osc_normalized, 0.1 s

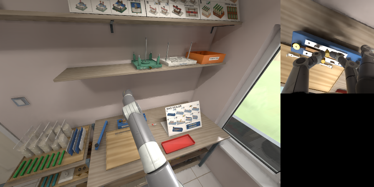R 801 25 116, 0 0 -100, 30 -95 0, 12, tips 0 -18 175, 30 109 169, 0 17 178, -30 108 169. Base. Camera 26 131 886, 81 -25 -53, -29 -96 0

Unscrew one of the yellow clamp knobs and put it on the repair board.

[0.003, 0.001, 0.010, 0.000, 0.000, 0.000, 1.00, 0.000, 0.000, 0.000, 0.000, -0.009, 0.004, 0.000, 0.000, 0.000, 0.000, -0.017, 0.009, 0.000, 0.000, 0.000]
